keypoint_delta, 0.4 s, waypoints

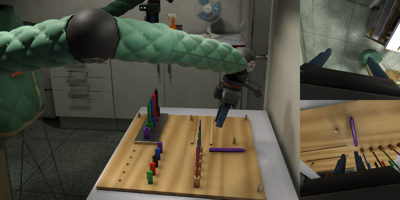R 211 445 1019, -28 96 4, -10 1 -99, 27. L 18 235 1812, 0 100 0, -18 0 -98, 110. Base. Camera 555, -1 34 94, 100 4 0

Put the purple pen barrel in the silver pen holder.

R533540472503502496504501496 L501500500 B500500500
